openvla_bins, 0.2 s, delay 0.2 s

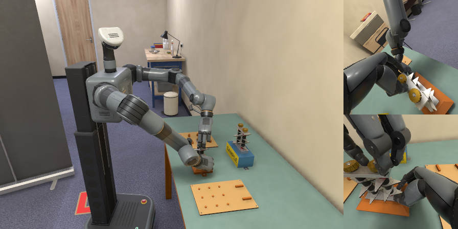R 164 263 1163, -8 42 91, 99 13 3, 6, tips 20 30 124, 25 60 124, 6 44 73, -13 40 65. L 157 148 1146, 0 92 40, 16 -40 91, 35, tips 17 -21 123, 26 -72 125, 6 -73 124, -13 -41 63. Base. Camera 754, 0 -91 -40

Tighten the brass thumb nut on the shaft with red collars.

128 128 128 128 128 128 16 128 128 128 128 128 128 128 128 128 128 128 128 128 128 128 124 127 129 76 127 124 128 127 132 128 128 131 128 128 128 129 128 128 128
